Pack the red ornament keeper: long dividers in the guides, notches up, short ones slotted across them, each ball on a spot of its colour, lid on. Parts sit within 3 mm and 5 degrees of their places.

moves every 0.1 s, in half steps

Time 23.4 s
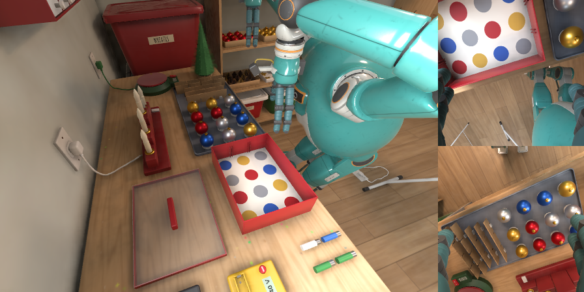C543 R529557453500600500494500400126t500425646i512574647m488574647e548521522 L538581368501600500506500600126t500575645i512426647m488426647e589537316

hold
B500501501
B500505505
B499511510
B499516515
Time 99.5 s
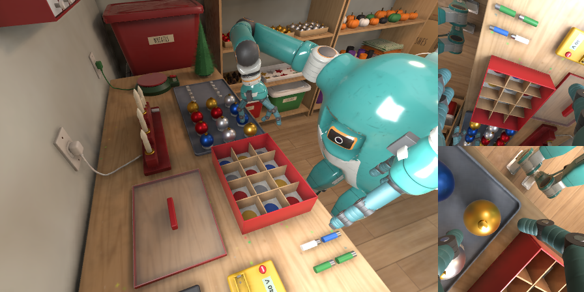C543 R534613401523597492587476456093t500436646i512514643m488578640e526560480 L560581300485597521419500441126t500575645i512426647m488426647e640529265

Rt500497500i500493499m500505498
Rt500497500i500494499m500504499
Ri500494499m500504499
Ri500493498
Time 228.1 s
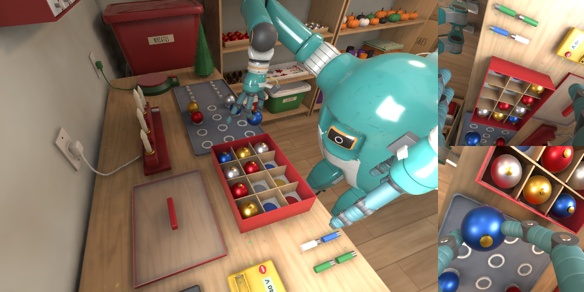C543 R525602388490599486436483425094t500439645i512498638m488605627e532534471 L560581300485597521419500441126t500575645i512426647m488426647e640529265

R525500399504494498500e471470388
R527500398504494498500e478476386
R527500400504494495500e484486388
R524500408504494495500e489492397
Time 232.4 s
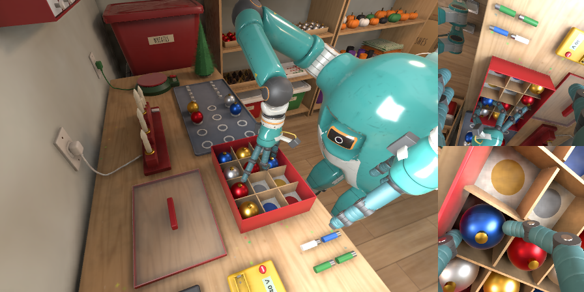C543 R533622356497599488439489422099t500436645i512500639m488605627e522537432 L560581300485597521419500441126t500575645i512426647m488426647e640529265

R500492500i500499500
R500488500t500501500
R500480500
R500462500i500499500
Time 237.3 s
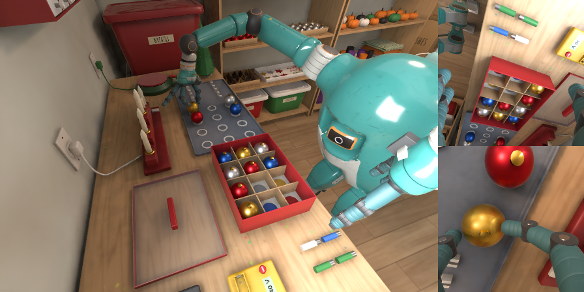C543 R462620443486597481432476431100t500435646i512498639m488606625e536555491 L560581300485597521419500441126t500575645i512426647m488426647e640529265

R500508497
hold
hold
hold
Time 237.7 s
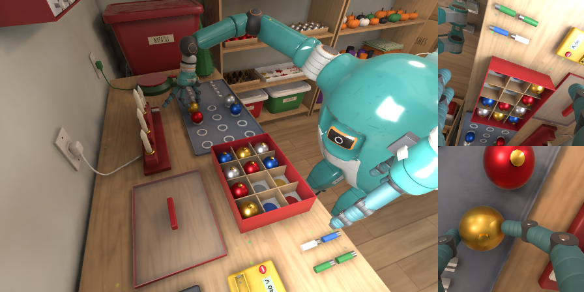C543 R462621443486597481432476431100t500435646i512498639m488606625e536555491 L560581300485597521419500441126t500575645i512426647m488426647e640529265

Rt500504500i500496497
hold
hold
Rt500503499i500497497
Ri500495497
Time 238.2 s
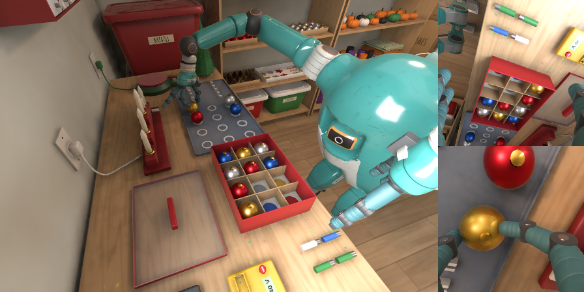C543 R462621443486597481432476431097t500437645i512496637m488606625e536555491 L560581300485597521419500441126t500575645i512426647m488426647e640529265

Rt500504499i500494496
Rt500507500
Rt500510501
Rt500509502
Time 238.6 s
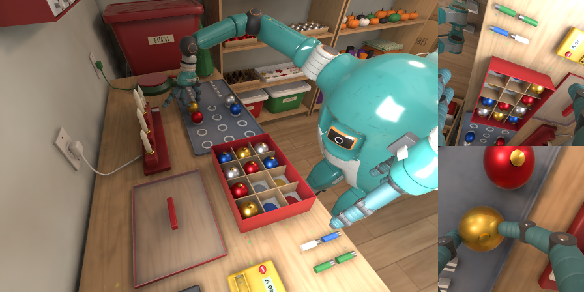C543 R462621443486597481432476431096t500437644i512496637m488606625e536555491 L560581300485597521419500441126t500575645i512426647m488426647e640529265

hold
hold
R500490500
R500480500e504486498
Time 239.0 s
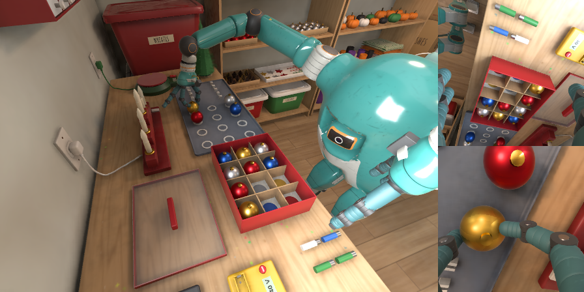C543 R462621443486597481432476431095t500438645i512496637m488606625e536555491 L560581300485597521419500441126t500575645i512426647m488426647e640529265

R500466500
R500452497
R504432491
R513420482
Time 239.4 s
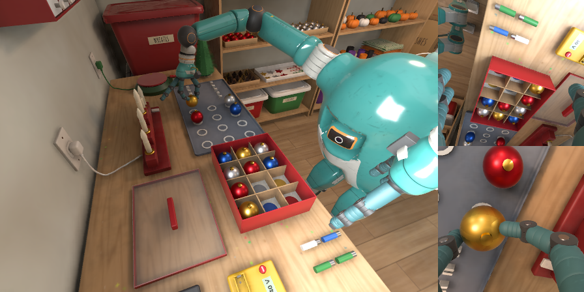C543 R463611442486597481432476431095t500439645i512496637m488606625e537551490 L560581300485597521419500441126t500575645i512426647m488426647e640529265

R534436455500498500500
R551466428501496498500
R559488414504496498500
R561498411504496498500e493478480
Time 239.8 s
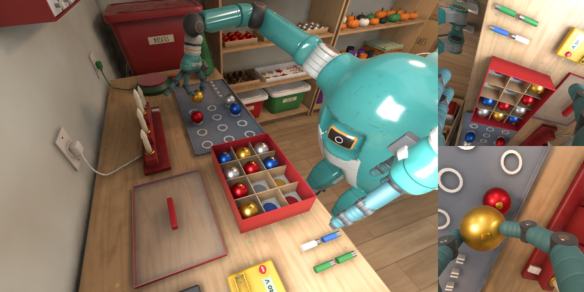C543 R472602429486597482433477429095t500439645i512496637m488606625e537548489 L560581300485597521419500441126t500575645i512426647m488426647e640529265

R563500410502496497500
R564498411502496497500
R564500411
R563500412502496497500
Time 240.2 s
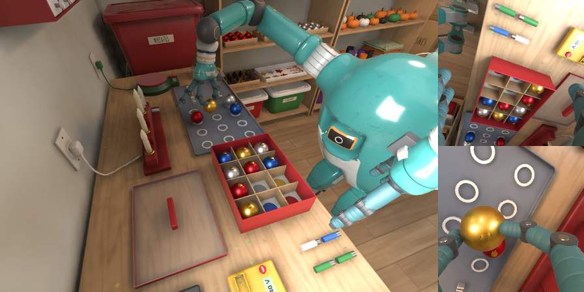C543 R485602413488598484434480427095t500439645i512496637m488606625e534544483 L560581300485597521419500441126t500575645i512426647m488426647e640529265

R563500412e479474452
R563500410501496498500e479472444
R563498410501496498500e478474439
R564500411502496497500e479474432
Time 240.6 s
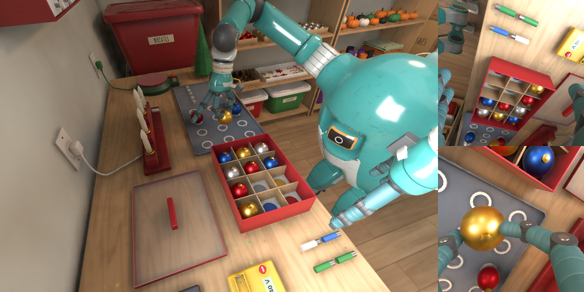C543 R500602392490598486436483425095t500439645i512496637m488606625e529539471 L560581300485597521419500441126t500575645i512426647m488426647e640529265

R562498414502496497500
R563500412502496497500
R563500412501496498500
R563500412501496498500e493476415
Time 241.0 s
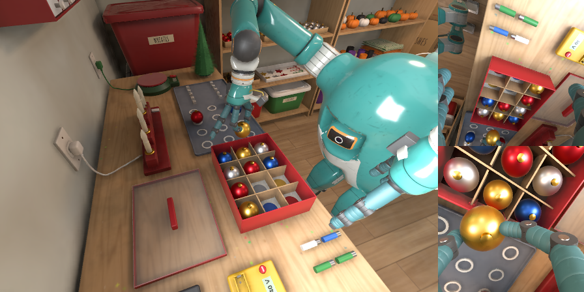C543 R514602373492599488438485423095t500439645i512496637m488606625e526534454 L560581300485597521419500441126t500575645i512426647m488426647e640529265

R564498411502496497500e499476407
R563498412502496497500e502482407
R563500412501496498500e507486408
R562500414501496498500e512488407
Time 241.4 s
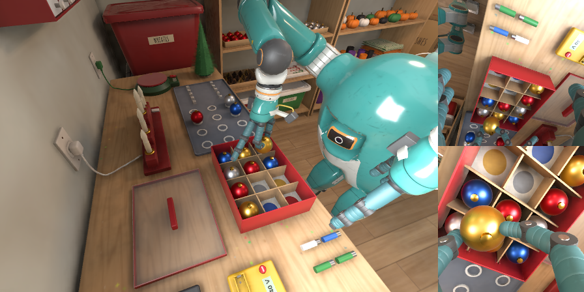C543 R528602354493599490440488421095t500439645i512496637m488606625e526529434 L560581300485597521419500441126t500575645i512426647m488426647e640529265

R557500420501496498500e515494414
R551504431501496498500e516498425
R534512455501498498500
R516518479
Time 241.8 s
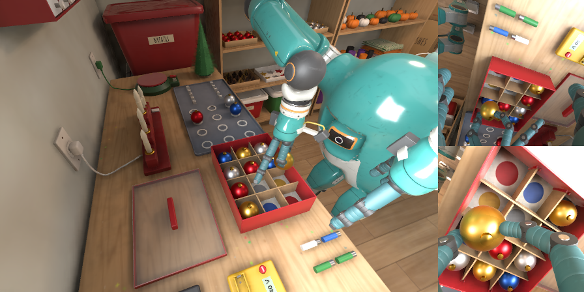C543 R538603340494600492442490419095t500439645i512496637m488606625e529529418 L560581300485597521419500441126t500575645i512426647m488426647e640529265

R503514492
hold
hold
hold
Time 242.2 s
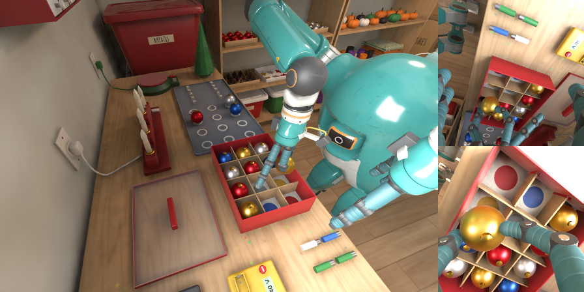C543 R539605339495599491441490420095t500439645i512496637m488606625e529530416 L560581300485597521419500441126t500575645i512426647m488426647e640529265

R498516503496502499500
R498532503494504498500
R498544503495504496500
R498548503495502496500
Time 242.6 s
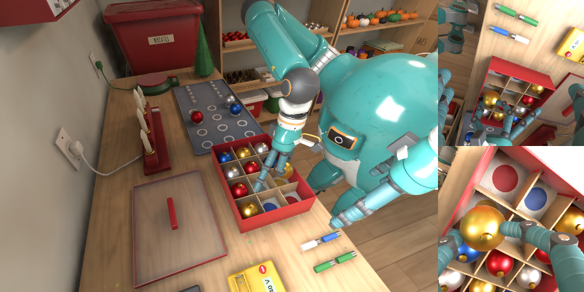C543 R538612340496599488439488421095t500439645i512496637m488606625e527532417 L560581300485597521419500441126t500575645i512426647m488426647e640529265

R499550502e491516496
R500546500
R500534500
R500524500
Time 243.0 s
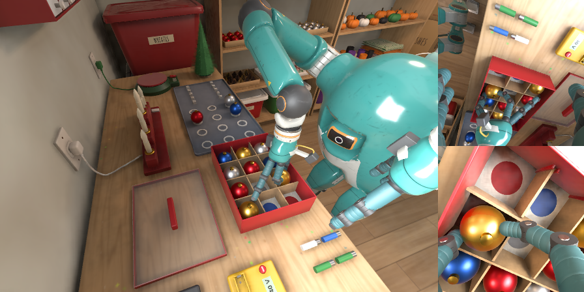C543 R538620340497599487439488421095t500439645i512496637m488606625e525536416 L560581300485597521419500441126t500575645i512426647m488426647e640529265

R500518500
R500516500
hold
R500502500
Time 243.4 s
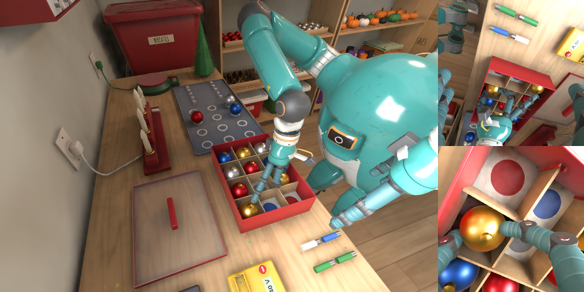C543 R538623340497599487439488421095t500439645i512496637m488606625e525537415 L560581300485597521419500441126t500575645i512426647m488426647e640529265

hold
hold
Rt500501501i500499499m500501499
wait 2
Rt500503501
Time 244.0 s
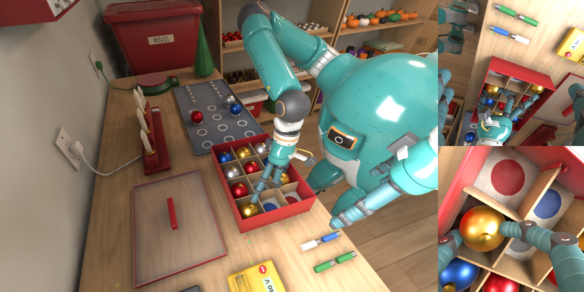C543 R538623340497599487439488421097t500437645i512496637m488607625e524537415 L560581300485597521419500441126t500575645i512426647m488426647e640529265

Rt500504501
hold
Rt500500501i500502501
Rt500501501
hold
Rt500499500i500501501
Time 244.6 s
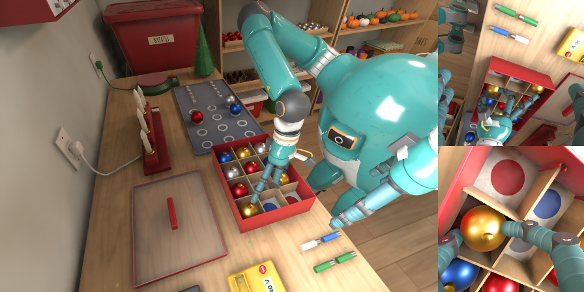C543 R538623340497599487439488421098t500438646i512498638m488607625e524537415 L560581300485597521419500441126t500575645i512426647m488426647e640529265

Rt500497500
Rt500497499i500499500
Rt500497499i500499500
hold
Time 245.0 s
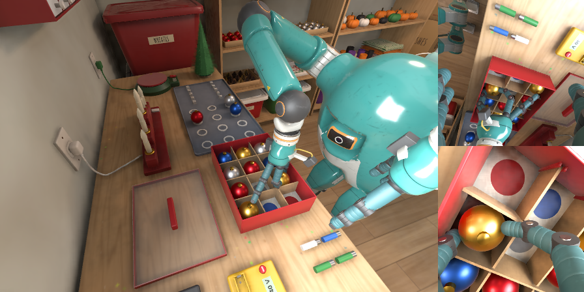C543 R538623340497599487439488421101t500435646i512498638m488607625e524537415 L560581300485597521419500441126t500575645i512426647m488426647e640529265

Rt500499500
hold
Ri500500501
hold
hold
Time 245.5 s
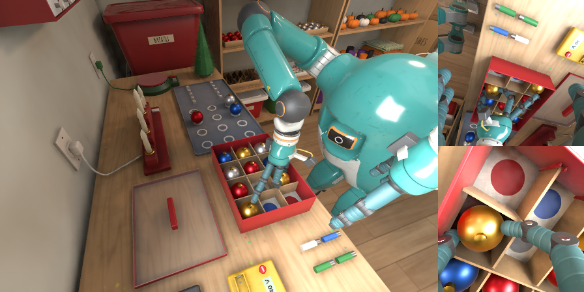C543 R538623340497599487439488421102t500433645i512498639m488607625e524537415 L560581300485597521419500441126t500575645i512426647m488426647e640529265

R500498500i500501501
R500494500i500502501
R500492500
R500492500i500501501
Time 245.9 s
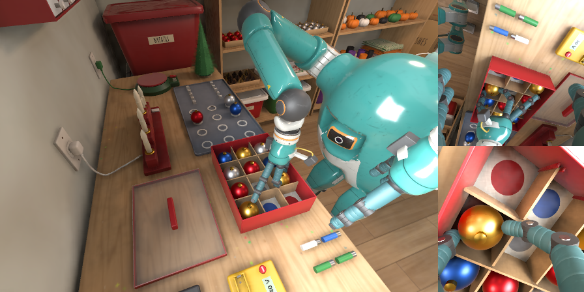C543 R538622340497599487439488421102t500433645i512499639m488607625e525537416 L560581300485597521419500441126t500575645i512426647m488426647e640529265

R500490500
R500482500
R500468500
R499454502
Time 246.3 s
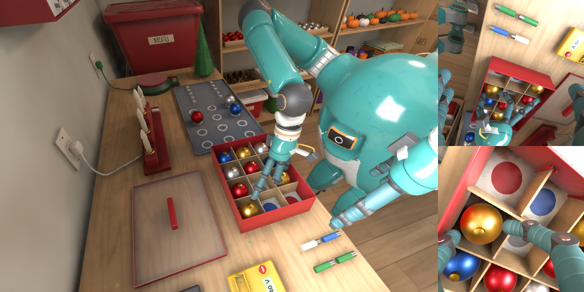C543 R538618340497599487439488421102t500433646i512499640m488607625e525535417 L560581300485597521419500441126t500575645i512426647m488426647e640529265

R496444512500504500500e513470522
R491444528500506503500
R484466558500510503500
R477490585499514502500
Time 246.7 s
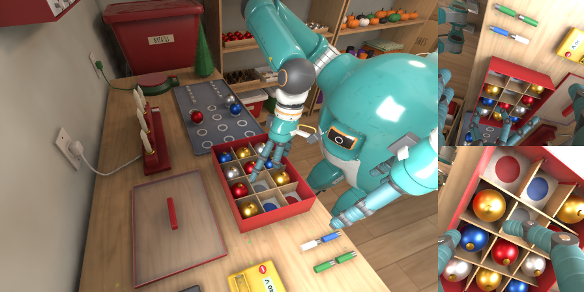C543 R537608344495599487437487423102t500433646i512499640m488607625e527529425 L560581300485597521419500441126t500575645i512426647m488426647e640529265

R472500601499518502500e497492600
R471500603500520503500e505494601
R471500603500518503500e511500603
R469502604500518503500
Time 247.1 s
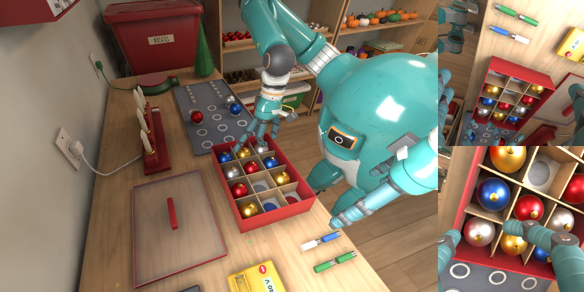C543 R530607368491599487427485434102t500433646i512499640m488607625e527529448 L560581300485597521419500441126t500575645i512426647m488426647e640529265

R472500604500520503500e510528610
R472500604500520503500
R469502604500518503500
R471502603500518503500
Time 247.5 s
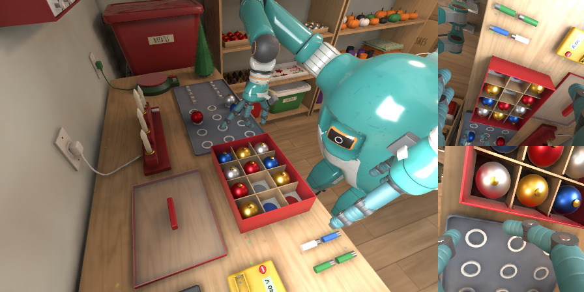C543 R523607390487598487419482445102t500433646i512499640m488607625e532535471 L560581300485597521419500441126t500575645i512426647m488426647e640529265

R471500603500520503500
R471500603500518503500
R471500606500518503500
R471500606500520503500
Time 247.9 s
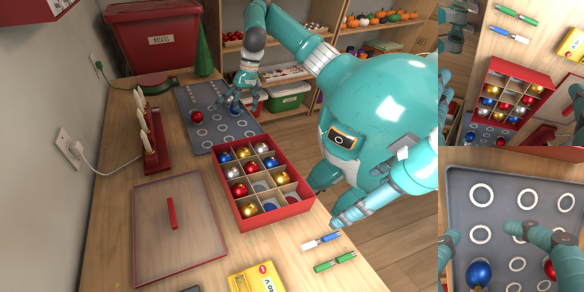C543 R517607412484598488412480457102t500433646i512499640m488607625e543545492 L560581300485597521419500441126t500575645i512426647m488426647e640529265

R471500603500520503500
R472502601500518503500
R471502603500518503500
R471500603500520503500
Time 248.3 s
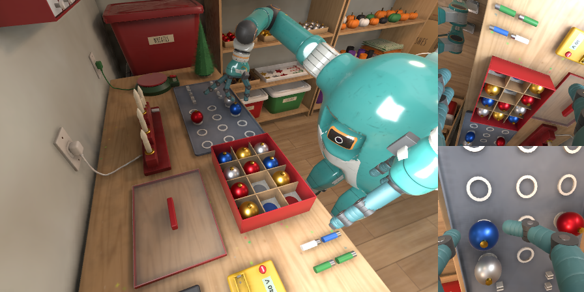C543 R510607435480598490407478469102t500433646i512499640m488607625e557556507 L560581300485597521419500441126t500575645i512426647m488426647e640529265

R473500602500518503500e558546536
R473502600500518503500
R475508584500516503500
R481518566502514501500
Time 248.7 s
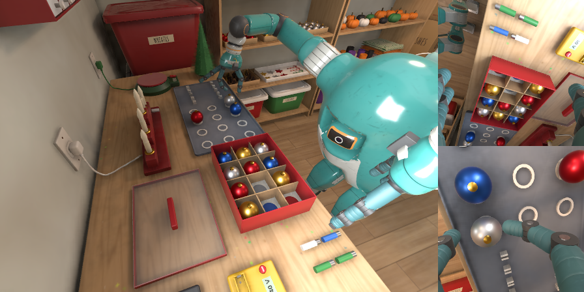C543 R504608455477597492405476482102t500433646i512499640m488607625e569564513 L560581300485597521419500441126t500575645i512426647m488426647e640529265

R488524539
R495526516
R499516504
hold
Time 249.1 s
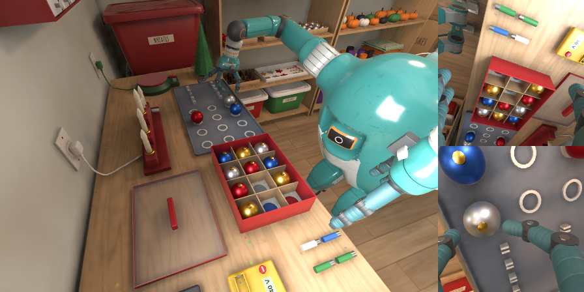C543 R503612461477597493404476485102t500433646i512499640m488607625e572565514 L560581300485597521419500441126t500575645i512426647m488426647e640529265

hold
R502516501t500499500m500499501
R503532502499500502500
R505536504
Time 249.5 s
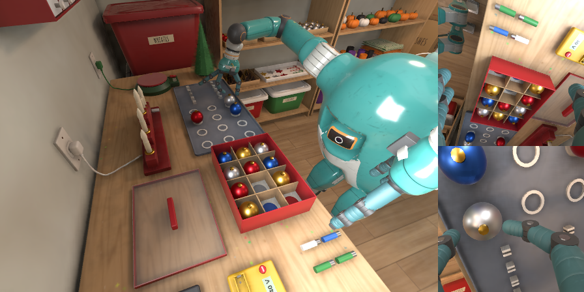C543 R503616461476597493404476485103t500433645i512499640m488606625e573566514 L560581300485597521419500441126t500575645i512426647m488426647e640529265

R503530502m500499501
R497522500m500498501
R496516499e496506499
Rm500498501
